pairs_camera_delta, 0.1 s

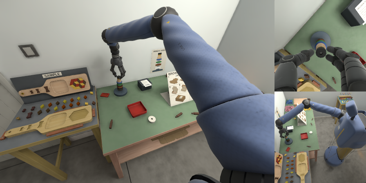R -176 -145 975, 0 77 63, 90 28 -35, 38, tips 0 -31 177, 15 30 178, -15 29 178. Base. Head -17 39. Camera 700, 0 -77 -63

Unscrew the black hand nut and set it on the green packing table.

position x=+1 y=+0 z=+1 rotation rx=+0.4 ry=+20.5 rz=+16.8 grip=+1 thumb thumb_x=+0 thumb_y=+0 thumb_z=+0 index index_x=+0 index_y=-1 index_z=+0 middle middle_x=+0 middle_y=+0 middle_z=+0 | head pan=+0.0 tilt=-0.1
